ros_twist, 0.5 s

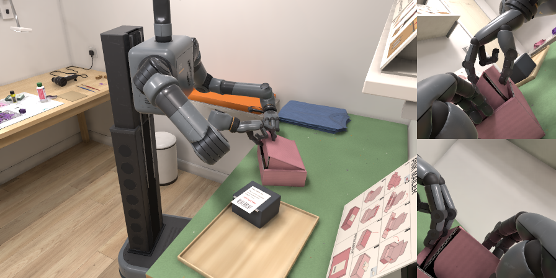R 454 30 106, 59 2 -80, 80 13 59, 38, tips 17 29 123, 27 83 125, 6 82 124, -13 41 64. L 470 140 67, 13 -58 -81, -15 79 -59, 47, tips 17 -15 124, 26 -78 125, 6 -79 124, -13 -41 67. Base. Camera 461 -1123 741, -18 86 -49, 98 21 1

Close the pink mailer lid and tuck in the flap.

right_twist: {linear: {x: -0.002, y: -0.001, z: -0.004}, angular: {x: 0.00, y: -0.01, z: 0.00}}
right_gripper: {position: 0.023}
right_thumb: {thumb_x: 0.000, thumb_y: 0.000, thumb_z: 0.000}
right_index: {index_x: 0.000, index_y: 0.000, index_z: 0.000}
right_middle: {middle_x: 0.000, middle_y: 0.000, middle_z: 0.000}
right_ring: {ring_x: 0.000, ring_y: 0.000, ring_z: 0.000}
left_twist: {linear: {x: 0.000, y: 0.000, z: 0.000}, angular: {x: 0.00, y: 0.00, z: 0.00}}
left_gripper: {position: 0.045}
left_thumb: {thumb_x: 0.000, thumb_y: 0.000, thumb_z: 0.000}
left_index: {index_x: 0.000, index_y: 0.000, index_z: 0.000}
left_middle: {middle_x: 0.000, middle_y: 0.000, middle_z: 0.000}
left_ring: {ring_x: 0.000, ring_y: 0.000, ring_z: 0.000}
cmd_vel: {linear: {x: 0.000, y: 0.000}, angular: {z: 0.000}}
